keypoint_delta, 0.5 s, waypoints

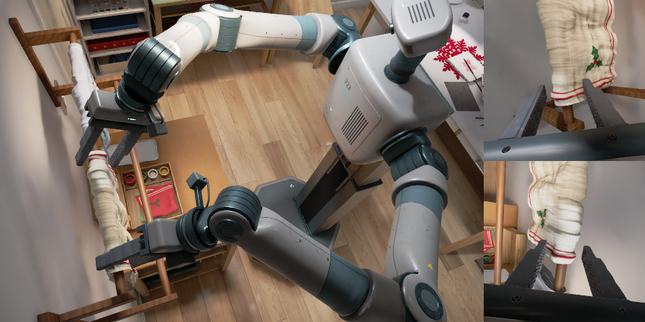R -210 680 344, -48 83 -27, -79 -55 -28, 60. L -137 682 139, -74 65 -15, 62 76 21, 61. Base. Camera 1448, 11 88 46, 99 -13 0

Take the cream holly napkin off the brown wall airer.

R499500500494495498507504502 L499500500497495500505506502 B500500500
